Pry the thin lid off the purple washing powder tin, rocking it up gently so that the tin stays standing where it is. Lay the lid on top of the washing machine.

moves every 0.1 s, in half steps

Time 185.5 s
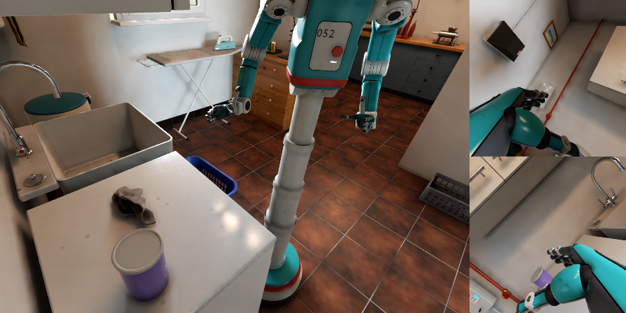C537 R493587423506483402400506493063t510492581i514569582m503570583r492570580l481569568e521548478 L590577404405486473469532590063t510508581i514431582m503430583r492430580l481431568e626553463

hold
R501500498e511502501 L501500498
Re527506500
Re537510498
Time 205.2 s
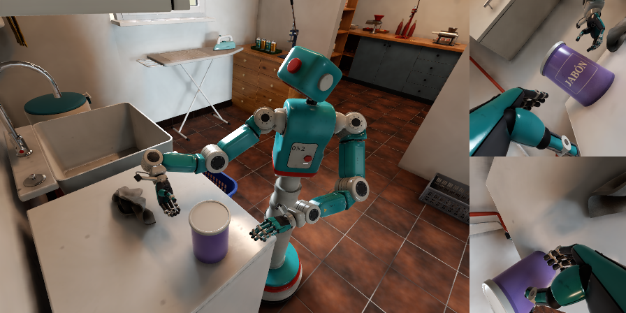C537 R461632365570496429486597480040t510506582i514556583m503556583r492556580l482558572e489623414 L523644350433564463557576531063t510508581i514431582m503430583r492430580l481431568e604636393

R542498463499502502500e520522490 L448498484
R547500458e522524491 L441500485
R545498466e519518493 L449498491
R538498481498500499500e515514496 L462496502
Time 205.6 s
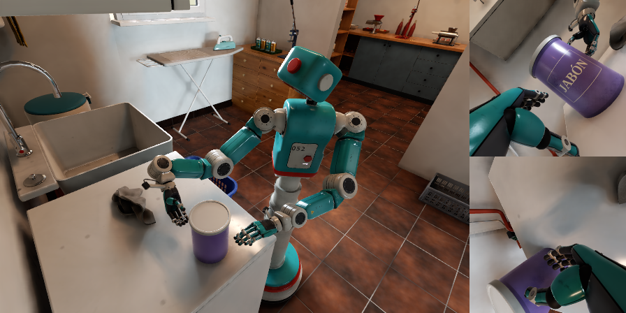C537 R470632356570496428485597480040t510506582i514556583m503556583r492556580l482558572e493629412 L511644347433565464557576531063t510508581i514431582m503430583r492430580l481431568e591631392

R531498490e512512499 L475498510
R522500495e506508501 L485500513
R516500499e501504503 L491500509
R515500496e501504503 L489498510i502500500
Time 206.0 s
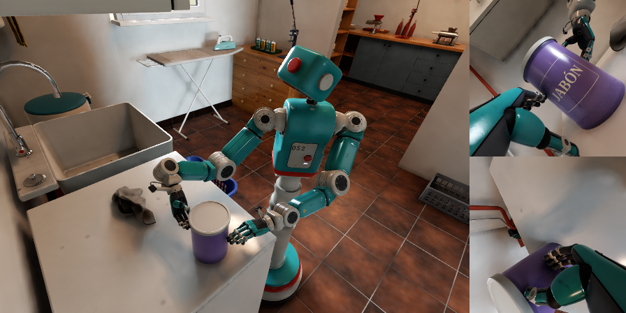C537 R474632355570496428485597480040t510506582i514556583m503556583r493556580l482558572e495631413 L507644348433564463556577531063t510508581i509431582m502430583r492430580l481431568e586629393

R518500495e502504501 L489500510i506499500
Rm499501500 L490500511i509499501
L490498511498504499500i510500501m502500500
Rt500501500r498502502 L491498514i511500501
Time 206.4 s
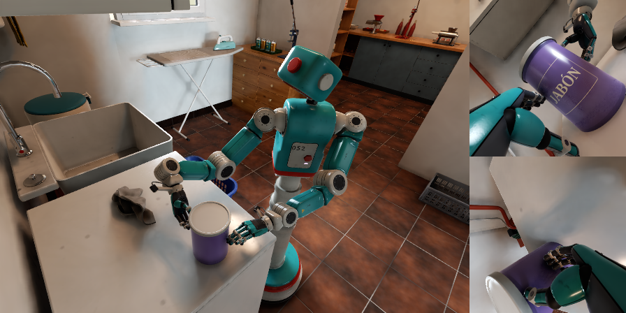C537 R475632355570496428484597480040t510505582i514556583m504555582r493555579l482558572e494631414 L506644347433564462555577532063t510508581i507431581m500430583r492430580l481431568e584629394

Li512500501
Rm498502501 Li513499501
Rr497502502 Li514499501
Rt499495500m500499500r500499500 Li515499501
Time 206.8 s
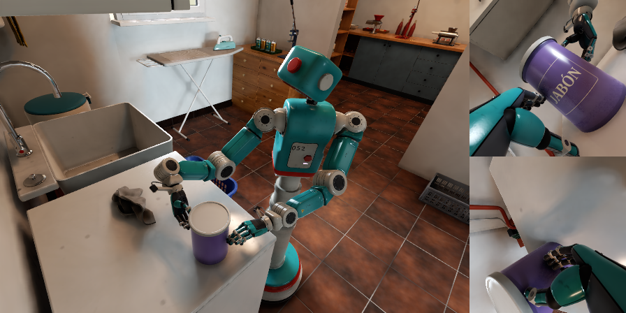C537 R475632355570497428484597480040t510505582i514556583m503555582r493555580l482558572e494631414 L506644347433564462555577533063t510508581i507431581m500430583r492430580l481431568e584630394

Rt498485499m501500500 Li516500500
Rt497480496 Li517500500
Rt496480493m499502501r500502501 Li518500500
Rt497478489m499503501 L494498513i519500500
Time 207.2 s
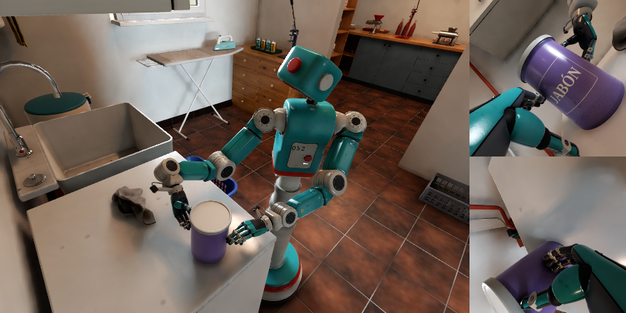C537 R475633354570497429484597480050t507494581i514556583m505552580r494551577l482558572e495632414 L506644347433564462555577532063t510508581i507432581m500430583r492430580l481431568e584630394

Rt497480490 Li520500500
Rt498491494 Li521500500
Rt501502502r499501502
Rt502507505 Li521500500
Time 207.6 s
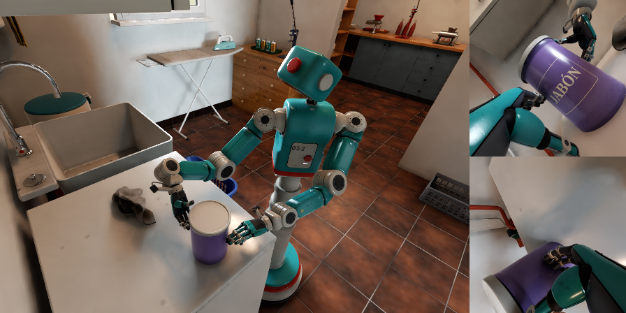C537 R475633354570497428484597480063t505480575i514556583m505557581r494555578l482558572e495632414 L506644347433564462555577532063t510508581i507431581m500430583r492430580l481431568e584630394

Rt502508505
Rt501505503
hold
hold
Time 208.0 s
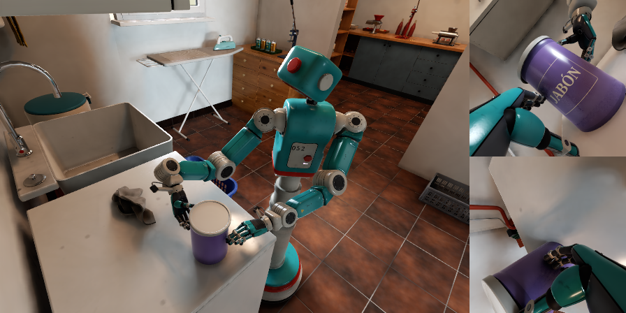C537 R475633354570497428484597480060t507486579i514556583m505557581r494555578l482558572e495632414 L506645347433564462555577532063t510508581i507431581m500430582r492430580l481431568e584630394

Rt500502501
R511498496 L497498512
R507498499t500501500 L502498510
R502498501 L510496507
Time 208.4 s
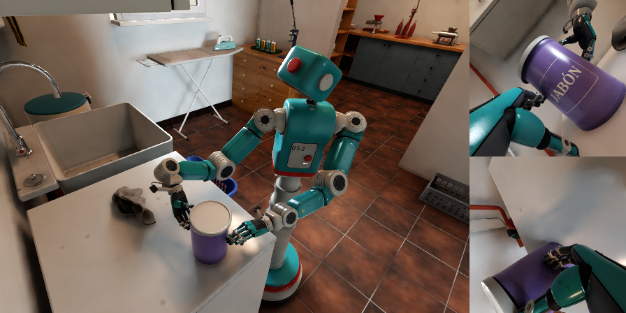C537 R474633355570497429484597480058t507488579i514556583m505556581r494555578l482558572e494631414 L507645347433564463555577532063t510508581i510430582m501430583r492430580l481431568e585630394

R496498503 L513494504
R491498505t500499500 L516490503m501500500
R485496508 L517484501
R484496510 L518482500i503498499
